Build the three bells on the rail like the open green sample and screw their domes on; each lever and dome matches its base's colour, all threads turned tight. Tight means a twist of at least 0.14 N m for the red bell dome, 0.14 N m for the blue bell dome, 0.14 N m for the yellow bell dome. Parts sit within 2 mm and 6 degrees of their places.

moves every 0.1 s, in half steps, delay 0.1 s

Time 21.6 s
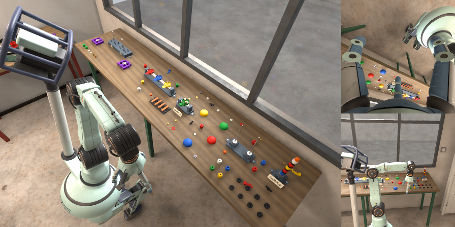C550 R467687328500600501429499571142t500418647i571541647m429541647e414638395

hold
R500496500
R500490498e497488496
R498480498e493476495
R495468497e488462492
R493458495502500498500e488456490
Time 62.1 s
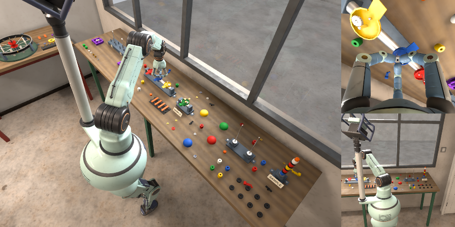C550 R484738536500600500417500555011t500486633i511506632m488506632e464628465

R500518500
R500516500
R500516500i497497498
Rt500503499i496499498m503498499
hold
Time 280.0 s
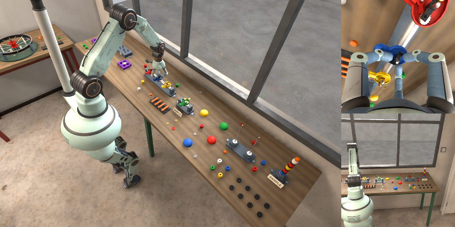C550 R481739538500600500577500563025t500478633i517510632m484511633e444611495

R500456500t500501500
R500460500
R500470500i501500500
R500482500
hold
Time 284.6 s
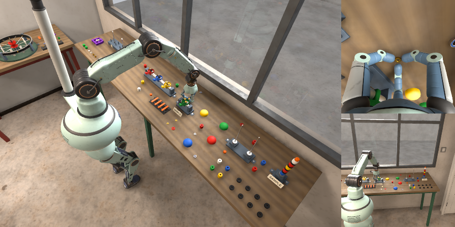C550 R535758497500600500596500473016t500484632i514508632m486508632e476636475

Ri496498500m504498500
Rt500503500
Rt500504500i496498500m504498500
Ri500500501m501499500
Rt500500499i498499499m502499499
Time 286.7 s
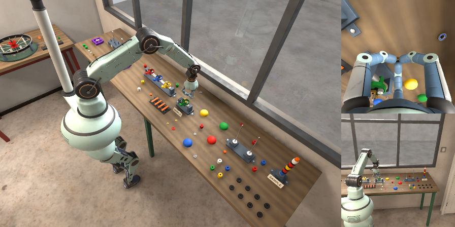C550 R535747497500600500597500474008t500487631i510506632m490505631e472628474

R487432509500474500500
R472434522500462500500
R452444538500452500500
R431456554498442500500
R417466565498434502500
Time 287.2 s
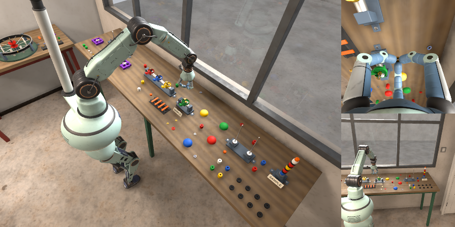C550 R528732503501600500600499506008t500487631i510506632m490505631e465617475

R408474571500432502500
R408482571500432500500
R408490571500432500500
R406500571498432502500
R406506573500430502500
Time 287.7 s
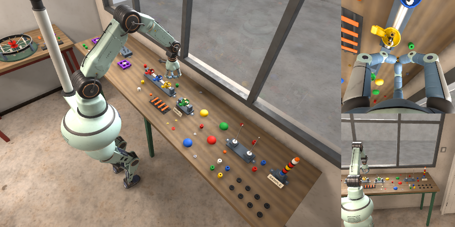C550 R503727522501600500576499565008t500487631i510506632m490505631e451607482

R408510573500434500500
R416512563500448500500
R429512554500462502500
R452514536500480502500
R474516521500492502500
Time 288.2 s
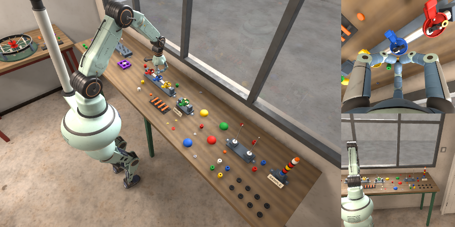C550 R481730539500600500536500593008t500487631i510506632m490505631e441605491

R489510508
R496504503
hold
hold
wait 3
R500510502
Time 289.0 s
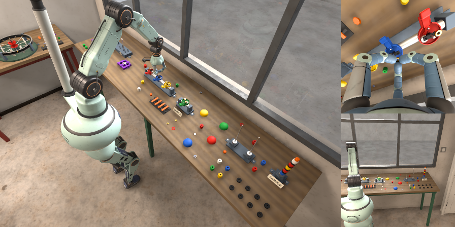C550 R478731540500600500535500594008t500487631i510506632m490505631e440606493

R500520502
R500524500500500498500
R500520500m502498499
R500518500
R500516500
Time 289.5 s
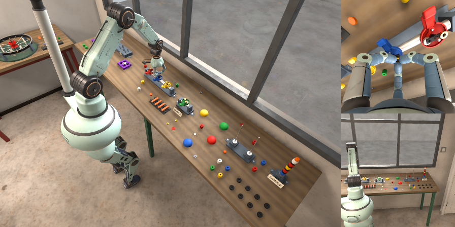C550 R479737541501600500535500594007t500487632i510506632m490505632e441609496

R500512500
R500504500
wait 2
Ri499499499m501499499
Rt500501500i499500500
Rt500499500i501501500m499501500
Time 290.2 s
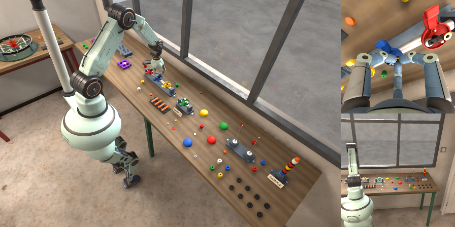C550 R479738541501600500535500594007t500487632i510506632m490505632e442610496

Rt500496500i503502500m497502500
Rt500494500i505503500m495503500
Ri505503500m494503500
Ri504502501m496503501
Rt500499501m497502501
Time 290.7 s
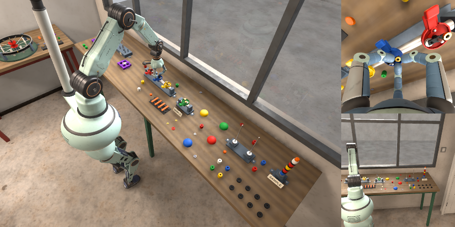C550 R479738541501600500535500594018t500482632i515508632m486508632e442610496

hold
R500492500
R500482500
R500470500
R500464500
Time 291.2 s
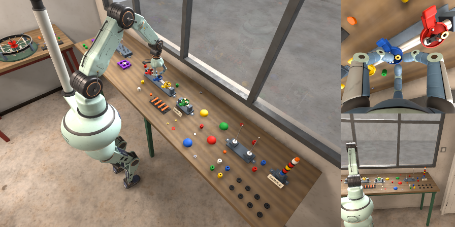C550 R479735541501600500535500594021t500481633i516509632m484509632e441608495

R500466500
R500474500
R500484500
hold
hold
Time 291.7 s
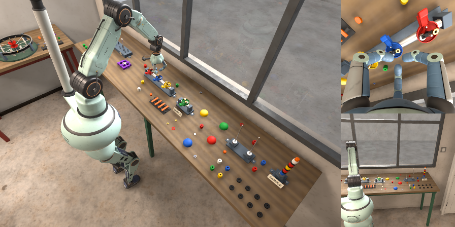C550 R479729541501600500535500594021t500481633i516509632m484509632e439605493

hold
R505500485t500499500i501501500m499501500
R514498465
R524496436500502500500i501501500
R532494412500506500500
R538494391500510500500
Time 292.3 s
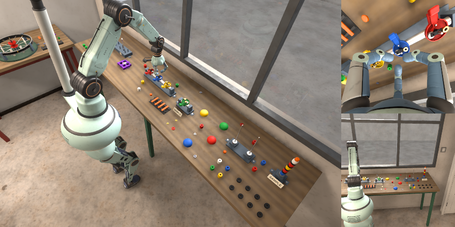C550 R482728531500600500536500593023t500480633i517510632m483510632e441601486

R542494382500512500500
R544496378500514500500
R544498380498514500500
R546502377498514500500
R544508380498512498500
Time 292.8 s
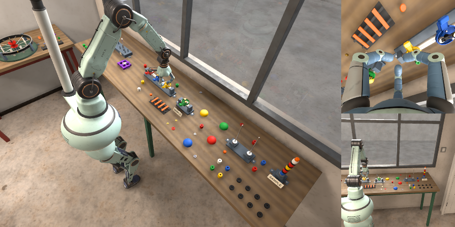C550 R492727502500600501546499589024t500480633i517510632m483510632e445597473

R544512378498512498500
R544514380498512500500
R544518378498514500500
R542520382498514498500
R539518395498510498500
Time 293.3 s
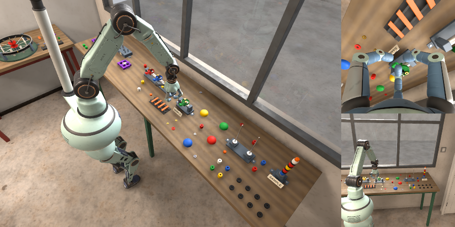C550 R505731466500600501557499582024t500480633i517510632m483510632e455598456

R532520412498508500500
R521536441500506500500
R512548469500504498500
R506548489498502498500
R502540498
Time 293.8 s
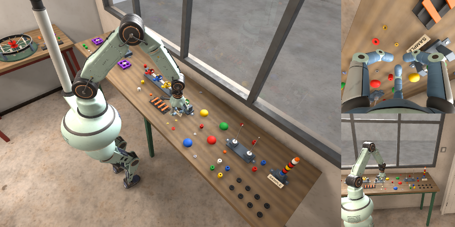C550 R511739449500600501562499579024t500480633i517510632m483510632e462604450

R500524500
hold
hold
hold
hold
hold
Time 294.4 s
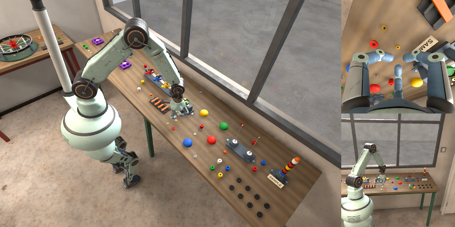C550 R512744449500600500562500578024t500480633i517510632m483510632e465607450

hold
R496516501
R494536501
R494552501
R496558501
R498546498
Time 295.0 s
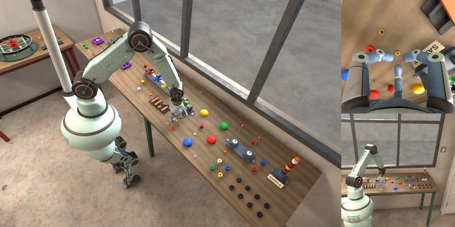C550 R510752449500600500562500578024t500480633i517510632m483510632e468612451

R500528498
R500512500
hold
hold
Rt500505500i496498500m504498500
hold
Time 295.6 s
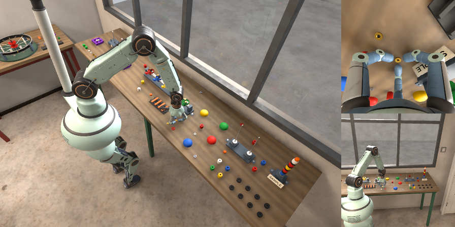C550 R510757449500600500562500578023t500480632i517510632m483510632e472616451

Rm504498500
Rt500504500i496498500m504497500
Rt500503501i497498501m504498501
Rt500503501i497498501m504498501
Rt500503500i496498500m504498500
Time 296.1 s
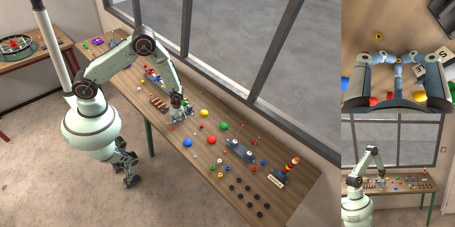C550 R510758449501600500562500578011t500487632i512507632m488507632e472616451

Rt500499500i500499500m501499500
Rt500501498i497498497m503498497
Rt500502498
hold
R500494500
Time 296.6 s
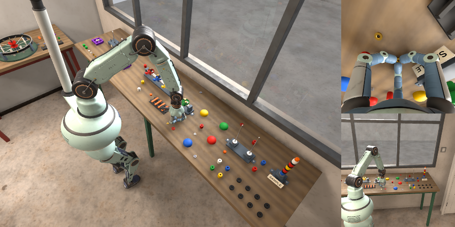C550 R510758449501600500562500578008t500488632i511506632m490506632e472616451

R500488500i497499499
R500478500
R500470500
R500468500
R500474498
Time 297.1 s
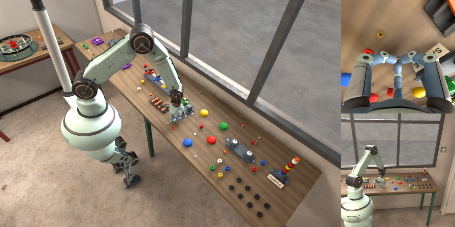C550 R510753449501600500562500578007t500489632i510506632m490506632e470613451

R500486498500500502500
R500496500i497498498
Rm503499499
hold
R500498500
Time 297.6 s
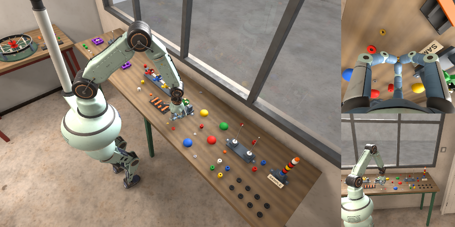C550 R510750449500600500562500578007t500489632i510506632m490506632e468611451

R500484500
R500466500500502500500
R497442505500506500500
R494426513500510500500
R488434535500514500500
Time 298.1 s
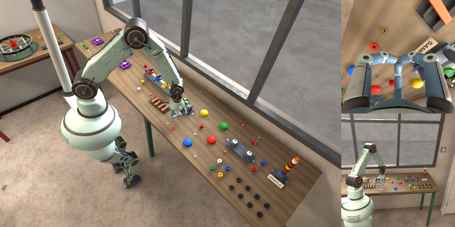C550 R510740449500600500564500576007t500489632i510506632m490506632e461603451

R482456556500518500500
R473470585500522500500
R467478606500526502500
R464482619502528502500
R460484622502530502500
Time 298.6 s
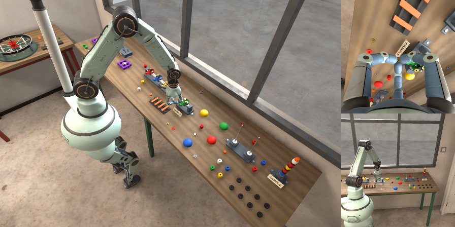C550 R504730470500600500578500562007t500489632i510506632m490506632e451597461

R460486622502530500500
R462490621502530500500
R461494624502530502500
R461498626502532502500
R461502624502530502500
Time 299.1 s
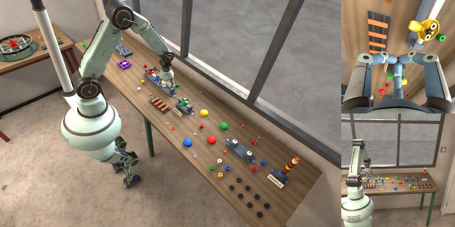C550 R493727503500600500593500538007t500489632i510506632m490506632e444598476

R462508619502528502500
R465510613502524502500
R470512597502518502500
R479514569502510500500
R488516541
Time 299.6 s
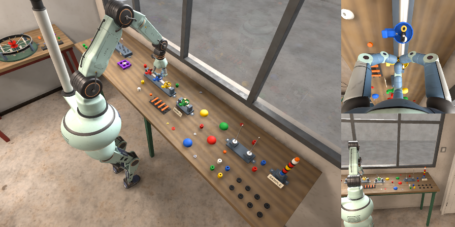C550 R485729530500600500598500518007t500489632i510506632m490506632e442603487

R495510517
hold
R500500500
hold
hold
hold
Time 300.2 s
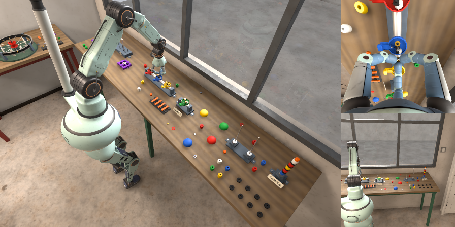C550 R483731536500600500599500517007t500489632i510506632m490506632e442605491

hold
R498510498
R495522497
R498524498
R500520500
R500518500
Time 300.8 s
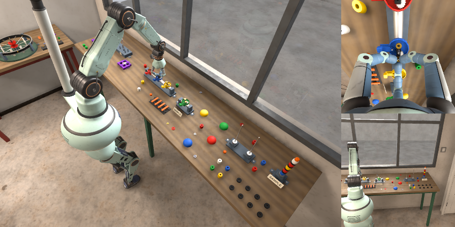C550 R482735535500600500599500517007t500489632i510506632m490506632e443608492

R500518500
Rt500501500m503499498
hold
R500500500
hold
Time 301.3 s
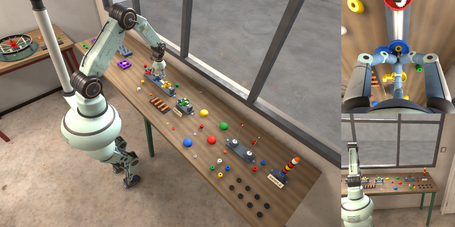C550 R482738535500600500599500517007t500488632i510506632m490506632e444609493

Ri498499498m502499498
Rt500501500i499500500m501500500
Rt500499500i501501500m499501500
Rt500497500i503502500m497502500
Rt500494500i505503500m495503500
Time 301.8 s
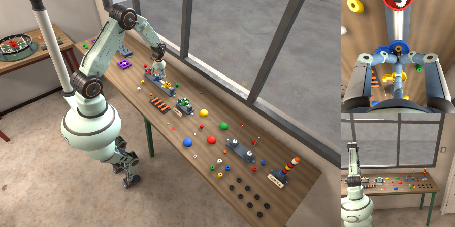C550 R482738535500600500599500517008t500488633i510506632m490506632e444609493

Rt500494500i505503500m494503500
Ri504502501
hold
R500498500
R500492500
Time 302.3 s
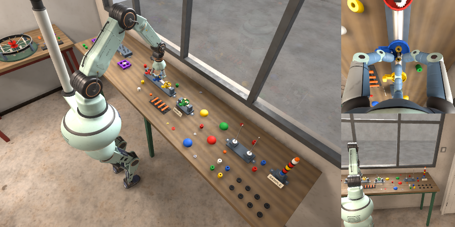C550 R482738535500600500599500517021t500481633i516509633m484509632e444609493

R500482500
R500472500
R500466500
R500468500
R500474500
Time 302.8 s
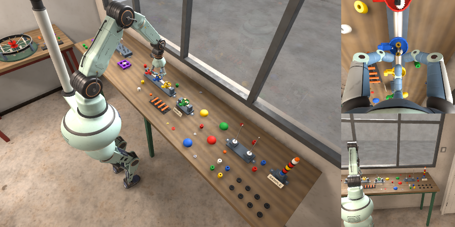C550 R482731535500600500599500517021t500481633i516509633m484509632e442606491

R500486500
hold
R500500500
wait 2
R503500485t500499500i501501500m499501500
R506498466500502500500
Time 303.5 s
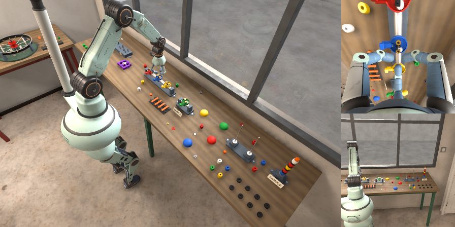C550 R482729535500600500599500517021t500481633i516509633m484509632e441604490

R511496439500508500500i501501500
R514494414500514500500
R518494393500522500500
R520498382498528500500
R520508380498530500500
